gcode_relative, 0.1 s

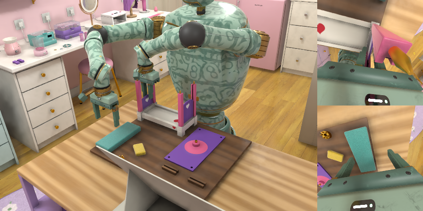R 574 -134 869, 0 0 -100, 1 -100 0, 98. L 329 -123 873, 0 1 -100, 0 -100 -1, 22. Base. Camera 1234 685 1501, -67 -56 -49, -61 79 -5

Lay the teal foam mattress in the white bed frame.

T1 G91 G1 X3.6 Y8.5 Z-11.5
T2 G91 G1 X-0.3 Y0.9 Z12.3
